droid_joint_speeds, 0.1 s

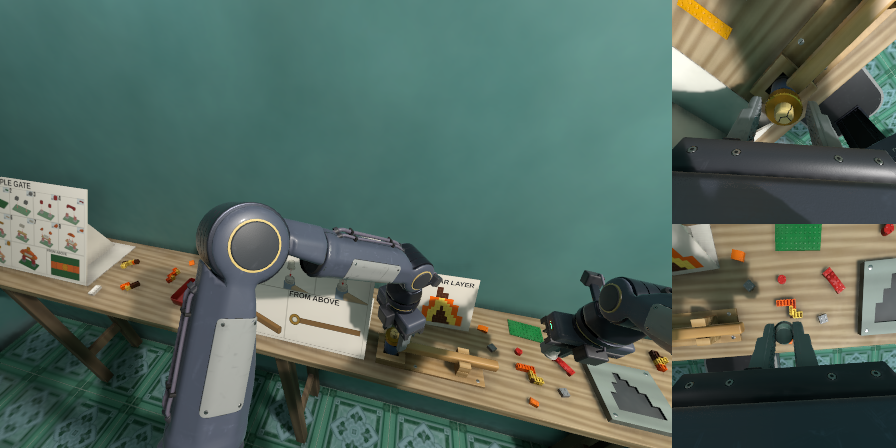R joints -6 12 -20 106 -16 44 -6, 455 -331 141, 26 0 -97, 0 -100 0, 19. L joints -23 45 13 91 -30 60 0, 445 -20 83, 0 0 -100, -79 -62 0, 50. Torso joints 452. Base. Camera 57 20 681, 78 20 -60, 25 -97 0

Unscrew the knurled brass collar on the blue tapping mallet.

[0.00, 0.00, 0.00, 0.00, 0.00, 0.00, 0.00, 1.00, 0.30, 0.06, 0.44, 0.02, -0.30, 0.09, -1.81, 0.54, 0.000, 0.000, 0.000, 0.00]
